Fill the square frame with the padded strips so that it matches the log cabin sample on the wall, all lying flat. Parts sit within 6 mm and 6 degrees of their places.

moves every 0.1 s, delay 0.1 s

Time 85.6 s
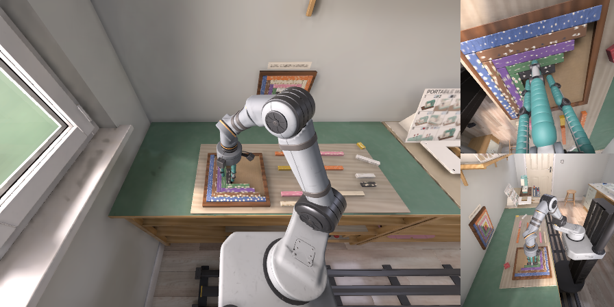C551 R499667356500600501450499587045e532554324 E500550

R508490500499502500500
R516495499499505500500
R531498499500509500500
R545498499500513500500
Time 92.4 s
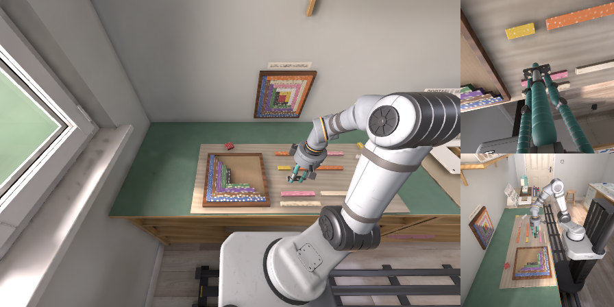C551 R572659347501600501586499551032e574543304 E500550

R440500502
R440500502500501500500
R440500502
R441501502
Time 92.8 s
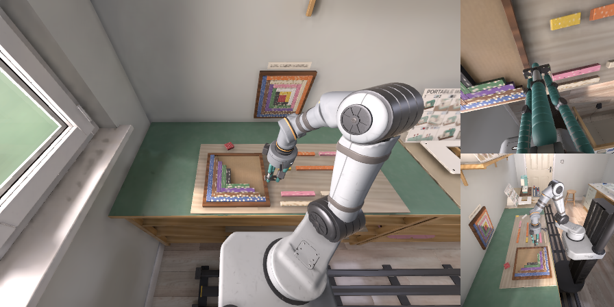C551 R545659347501600501586499551032e561543308 E500550

R441502502
R445503502
R452504501
R466505501
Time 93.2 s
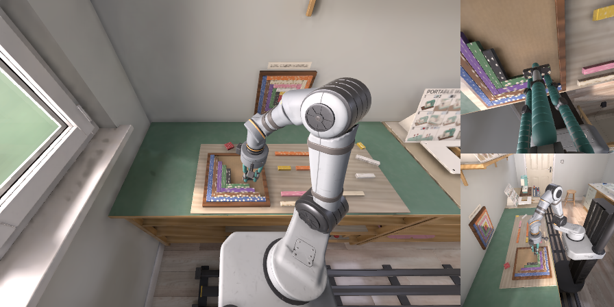C551 R520660348501600501586498550032e546545314 E500550

R480504501
R492502500
R497501500
R500500500
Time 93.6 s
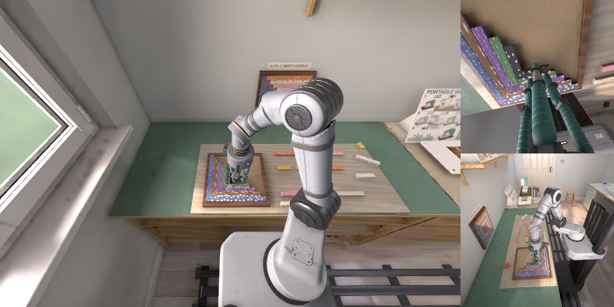C551 R510662348501600501586499550032e539546317 E500550

hold
hold
hold
R501506499
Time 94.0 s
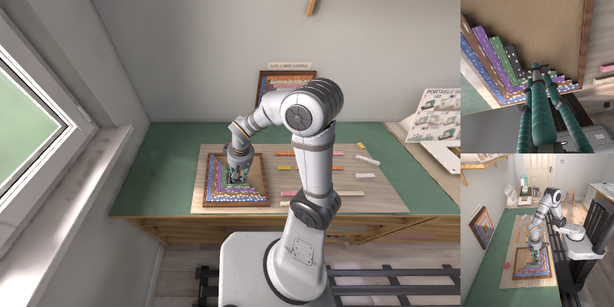C551 R510662348500600501586499550032e539546317 E500550

R501512498499501500500
R500512498
R499508498
R497504496
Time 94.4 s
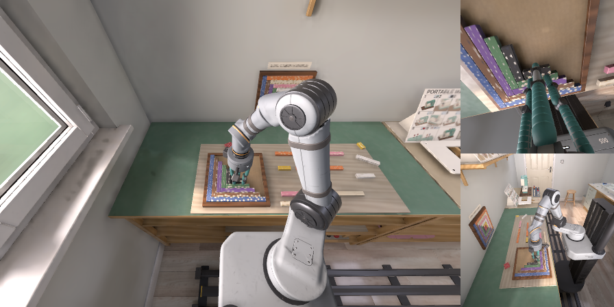C551 R510666347500600500587500550032e538548319 E500550

R496502495
R497501497
hold
R499500499500500500500
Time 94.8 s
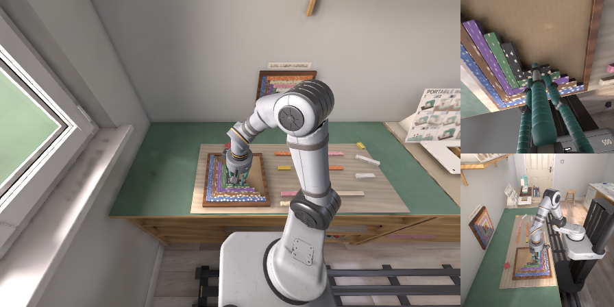C551 R509667346500600501587500550032e537548318 E500550

hold
hold
R499501500500500500513
hold
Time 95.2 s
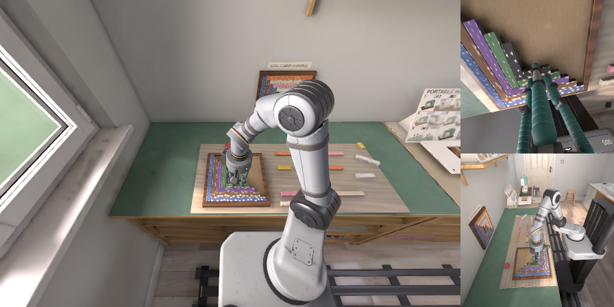C551 R509667346500600501587499550032e536548318 E500550

hold
R500501500
R501500500
R501494500499500500500
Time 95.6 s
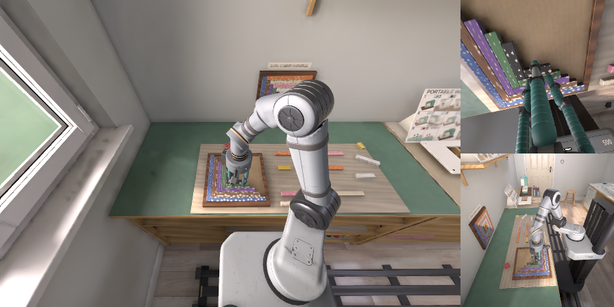C551 R508667346500600501587499550045e536548318 E500550

R500488501499501500519
R499490506500503500500
R498495514500507500500
R496498527500514500500
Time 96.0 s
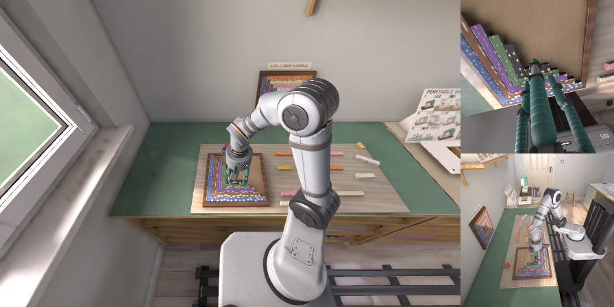C551 R508663348500600500588500547057e538547318 E500550

R494498540500521500500
R493499549500525500500
R492500555500526500500e490519532
R492500557501526500500e489522534
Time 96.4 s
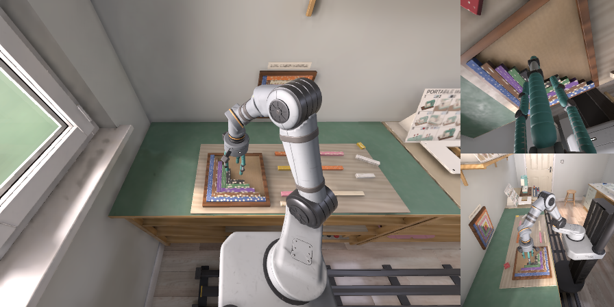C551 R506662366500600499599500517064e535551327 E500550

R493500557501526500500
R492502557501527500500
R491504557501527500500
R492506553502524500500
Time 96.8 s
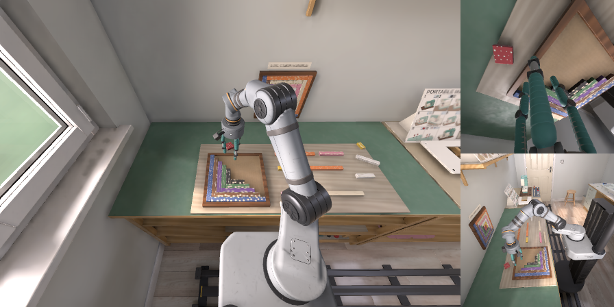C551 R503663390500600498597500476064e529561342 E500550

R493507546502521499500
R495507532502515499500
R496507520502509500500
R498504510
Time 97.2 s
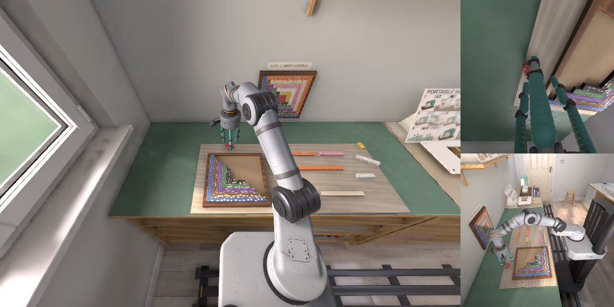C551 R501666407501600499587499451064e524574355 E500550

R500501504501501500500
R499500501501500500500
R499500500
hold
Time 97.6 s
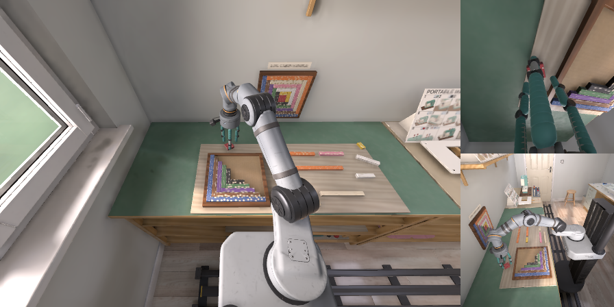C551 R500667409500600500586500449064e523576357 E500550

R500500500
R500506501
R499511502
R499511502
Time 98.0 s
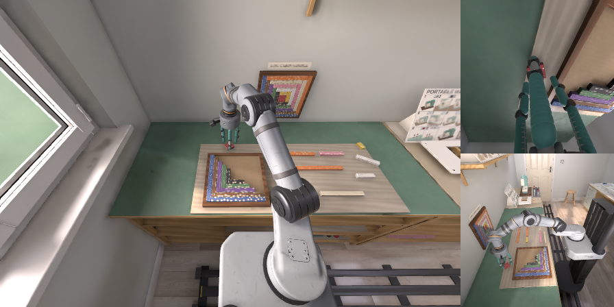C551 R500668409500600500586500449064e523576357 E500550

R500507501500500500483
R500503500
hold
hold
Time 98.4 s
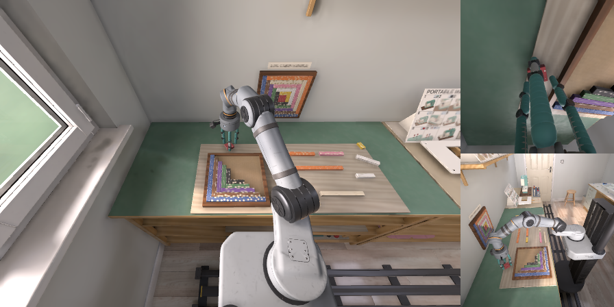C551 R500671409500600500586500449057e522578358 E500550

R500500500
R500500500500499500492
hold
hold
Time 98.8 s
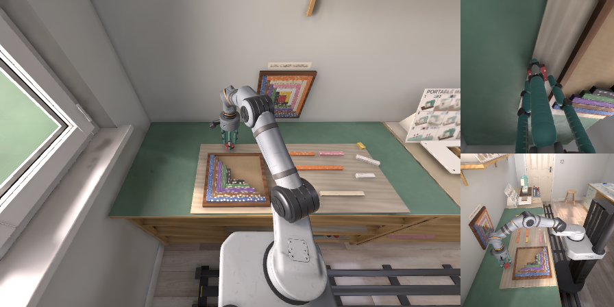C551 R500671409500600500586500449051e522578358 E500550

R500499500500500500504
R500491500
R500482499
R501479493500496500500
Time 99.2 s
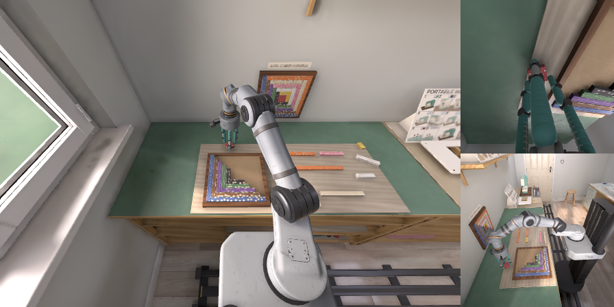C551 R500668409500600500586500449051e522577357 E500550

R502482485500491500500
R504485472500483500500
R506488460500475500500
R508493450499470500500
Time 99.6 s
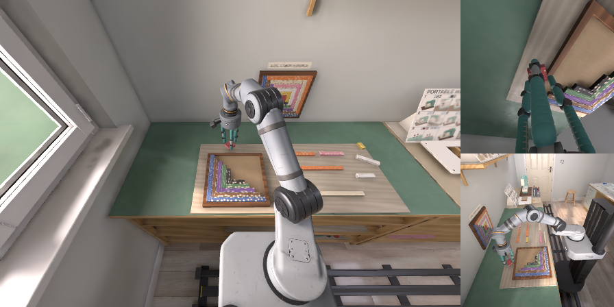C551 R501661401500600501594500467051e525568351 E500550

R508497444499467500500
R508500443499467500500
R509502443499468499500
R508503447498470499500e514486470
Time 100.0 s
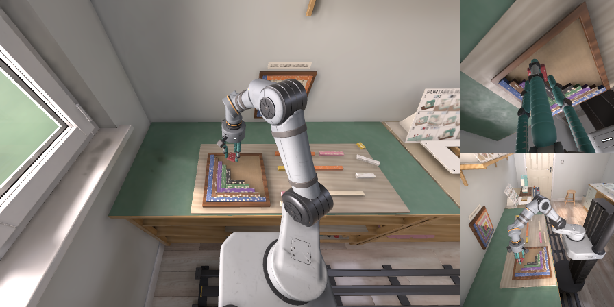C551 R504660377500600502599500515051e531555335 E500550

R507504454498473499500
R505505467498481500500
R502505480498489500500
R501503491499495500500
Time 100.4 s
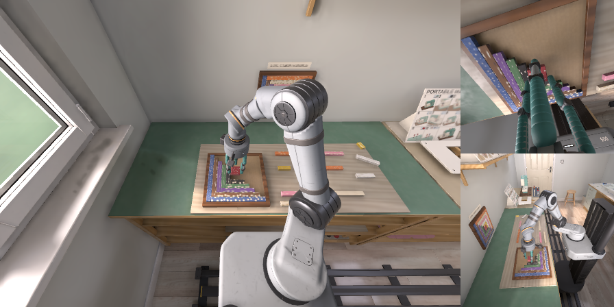C551 R507661360500600502588499548051e536550324 E500550

hold
hold
hold
R501506500
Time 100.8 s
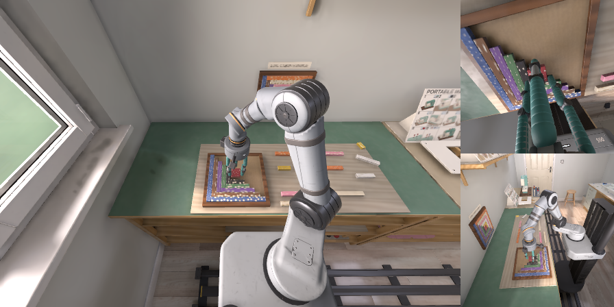C551 R507662359500600501587500550051e537550323 E500550

R501512499
R501513499
R499509499
R497505496
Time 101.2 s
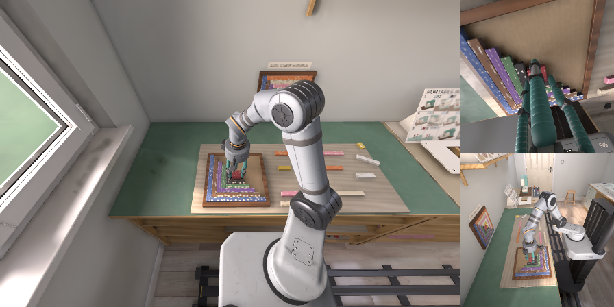C551 R507666358500600501587500550051e536551324 E500550

R496502495
R497500496
hold
hold
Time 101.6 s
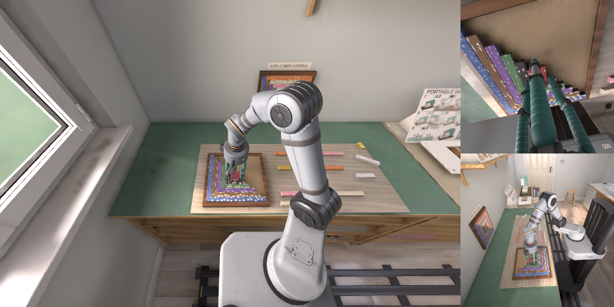C551 R506667357500600501587500550051e535551324 E500550

R499501499500500500514
hold
hold
hold
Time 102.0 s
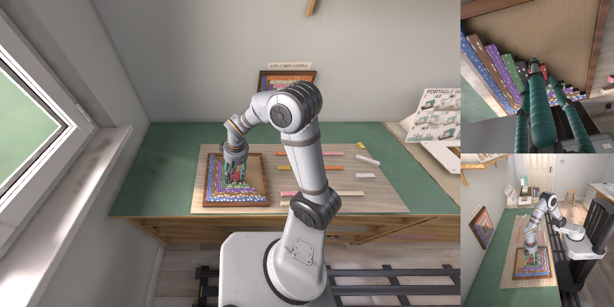C551 R506667357500600501587499550057e534551324 E500550

R501499500
R501493501
R500487501499500500500
R500486500
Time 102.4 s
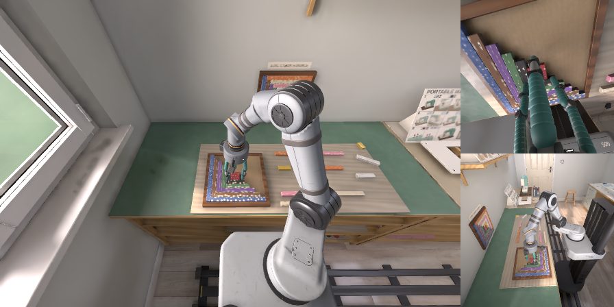C551 R506665357500600501587500550065e535551324 E500550

R500489500
hold
hold
R500500500
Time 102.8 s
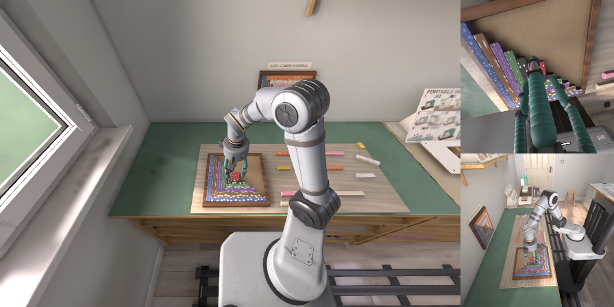C551 R506661357500600500587500550065e536549322 E500550

hold
hold
B500494500
B501484500
B501471500
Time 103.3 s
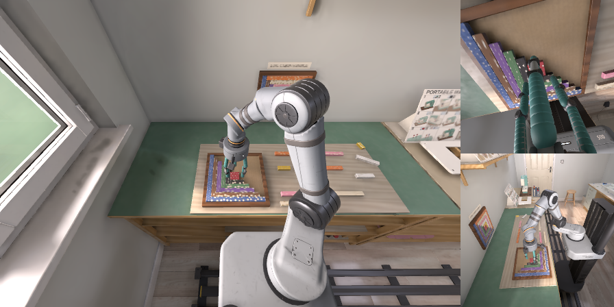C551 R506661357500600500587499550065e536549322 E500550

B500460500
B500451500
B500444500
B500439500
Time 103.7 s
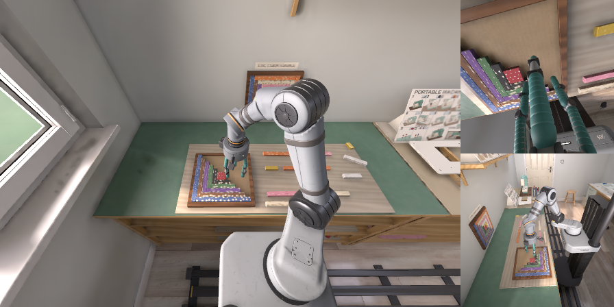C551 R506661357500600500587500550065e533549322 E500550

B500435500
B501434500
B501437499
B500441499
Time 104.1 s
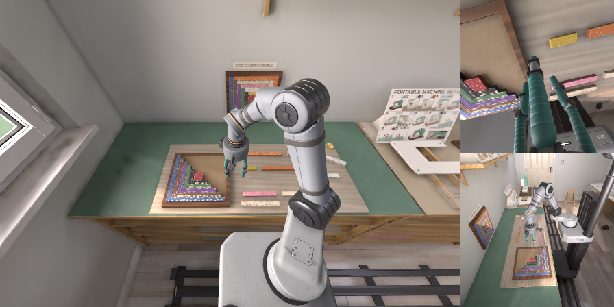C551 R506661357500600500587500550065e532549322 E500550

B500447500
B500455500
B500465500
B500476500
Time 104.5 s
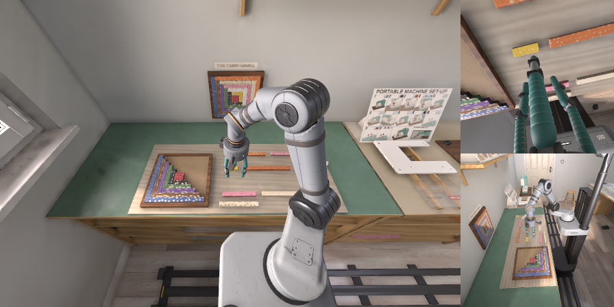C551 R506661357500600500587500550065e534549322 E500550

B500488500
hold
hold
hold
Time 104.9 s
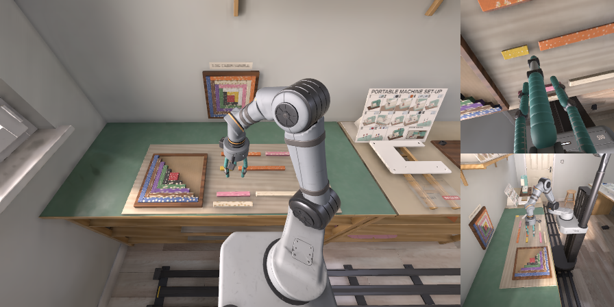C551 R506661357500600500587500550065e536549322 E500550

hold
hold
hold
R501500500500501500475
